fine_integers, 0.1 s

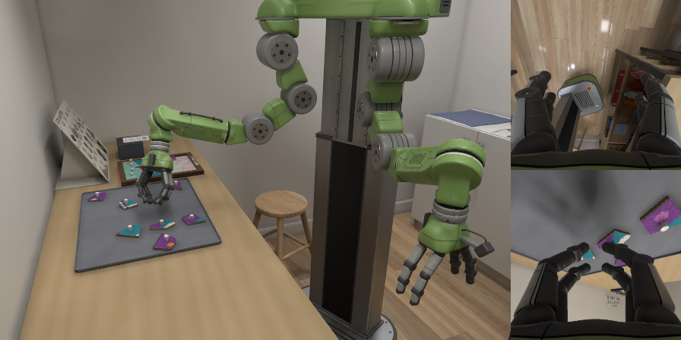R 500 -325 77, 42 27 -87, -55 83 0, 18, tips 18 -17 147, 18 17 147, -18 17 146, -18 -17 147. L 336 465 97, 0 0 -100, 93 -36 0, 126, tips 18 74 147, 18 -74 147, -18 -74 147, -18 74 147. Base. Camera 1050 674 601, -66 -66 -37, -71 71 -1
49984,-32534,7661,-7619,25234,2000,1763,1835,-1671,14686,1842,1693,14680,-1842,1677,14646,-1842,-1660,14653,33622,46459,9662,25864,17822,14,12610,1842,7400,14657,1842,-7408,14654,-1842,-7408,14653,-1842,7408,14653,0,0,0

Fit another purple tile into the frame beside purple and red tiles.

51292,-28225,7099,-9501,24689,2503,1796,1835,-1670,14690,1842,1683,14684,-1842,1618,14692,-1842,-1631,14687,33617,46469,9661,25860,17822,7,12610,1842,7401,14657,1842,-7409,14653,-1842,-7409,14653,-1842,7408,14653,9,4,3
